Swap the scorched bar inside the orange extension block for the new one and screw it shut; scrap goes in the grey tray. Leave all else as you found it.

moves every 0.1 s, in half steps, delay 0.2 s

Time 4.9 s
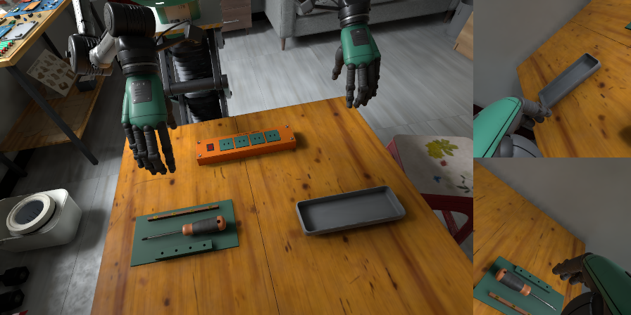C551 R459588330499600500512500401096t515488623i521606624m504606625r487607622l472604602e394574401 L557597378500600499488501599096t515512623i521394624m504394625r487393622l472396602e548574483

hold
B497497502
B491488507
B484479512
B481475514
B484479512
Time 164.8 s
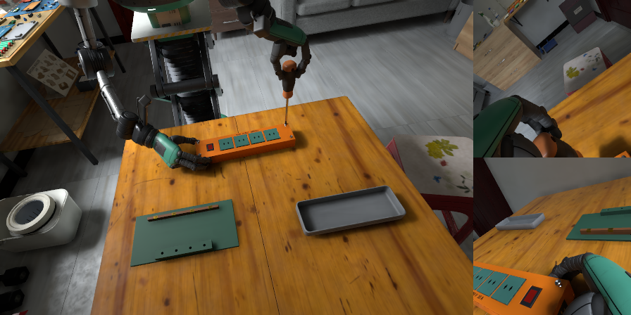C551 R461635366577555533540500408068t515506624i523590625m506588625r490543556l478542551e367599441 L523586383504600504404505471024t514473624i523435625m506433626r490457556l479462554e549518436

L497492501500524500500
L497498503500544500500
L497498501499566502500
L499498504499590502500
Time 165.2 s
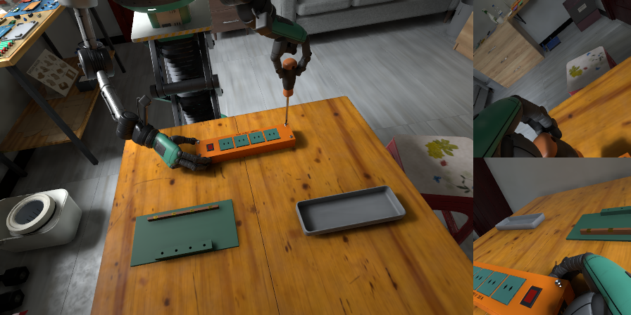C551 R461635366577555533540500408068t515506624i523590625m506588625r490543556l478542551e367599441 L523585383504600504402505480024t514473624i523435625m506433626r490457556l479462554e550516438

L498498506499606502500
L497498507499614502500
L495500507499618502500
L498500506497618501500
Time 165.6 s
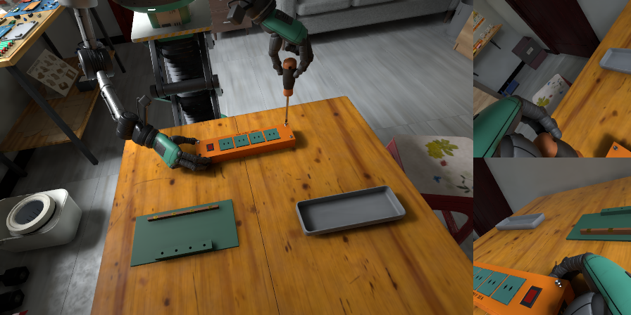C551 R461635366577555533540500408068t515506624i523590625m506588625r490543556l478542551e367599441 L523585383505600501415504552024t514473624i523435625m506433626r490457556l479462554e558520456

L500500506497616503500
L502498507497610503500
L502498505497602503500e491526587
L505498504499594504500
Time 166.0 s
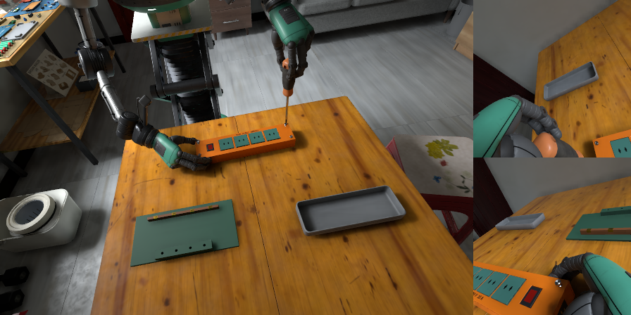C551 R461635366577555533540500408068t515506624i523590625m506588625r490543556l478542551e367599441 L522585384504600498470503595024t514473624i523435625m506433626r490457556l479462554e560531483

L506498502499590504500
L506496500499590504500
L506498500499592504500
L504498500499594504500
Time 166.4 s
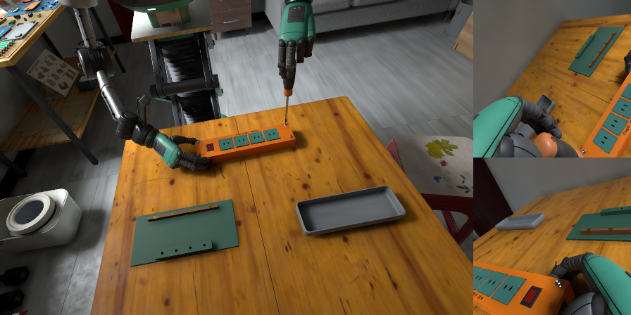C551 R461635366577555533540500408068t515506624i523590625m506588625r490543556l478542551e367599441 L523585385502600496543503590024t514473624i523435625m506433626r490457556l479462554e559532488

L504498500499600504500
L504496500499608504500
L505496498501614503500
L503498497501616503500e492468379
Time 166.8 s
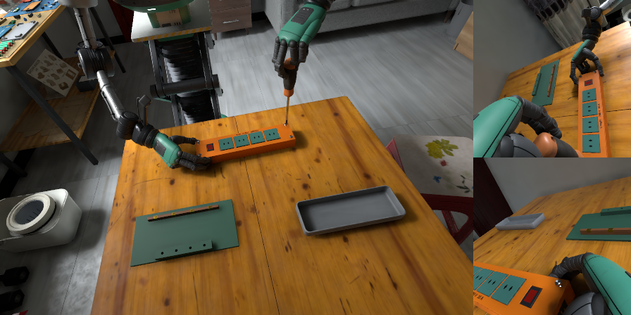C551 R461635366577555533540500408068t515506624i523590625m506588625r490543556l478542551e367599441 L524585385498600495591504541024t514473624i523435625m506433626r490457556l479462554e561529476

L502496494501618503500
L502496494502618501500
L500498496502616501500e463482386
L500498496502612501500
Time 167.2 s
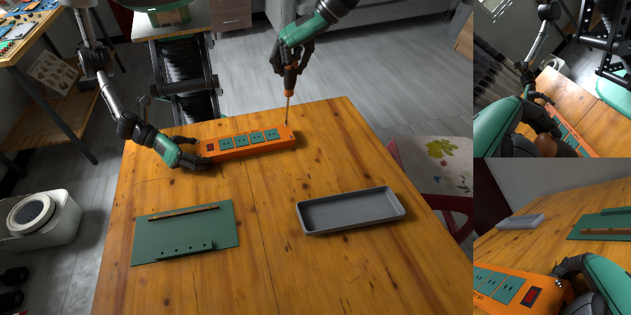C551 R461635366577555533540500408068t515506624i523590625m506588625r490543556l478542551e367599441 L525585385495600497596504471024t514473624i523435625m506433626r490457556l479462554e558523453

L500496496502604501500e459480415
L500496496503592499500
L500496496503574499500
L499498497503556499500
